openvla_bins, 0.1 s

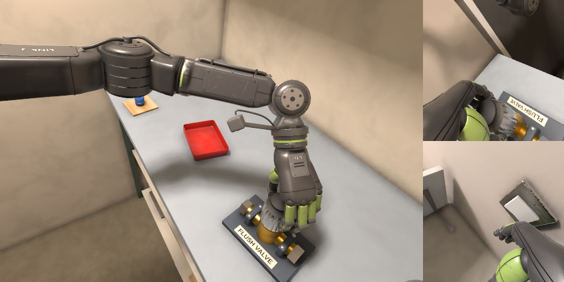R 275 51 186, 60 -46 65, 79 24 -56, 96, tips 15 -12 123, 21 106 124, 4 106 125, -13 107 122, -28 104 102. L 135 141 494, -6 74 67, -23 -67 71, 52, tips 14 -14 124, 21 -81 125, 4 -80 125, -13 -77 121, -27 -79 109. Camera 1359, 6 -74 -67

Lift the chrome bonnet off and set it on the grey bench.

128 128 128 128 128 128 255 128 128 128 128 128 128 128 128 128 128 128 128 128 128 128 128 127 128 130 106 107 95 128 128 128 128 129 128 128 128 128 128 128 128 128 128 128
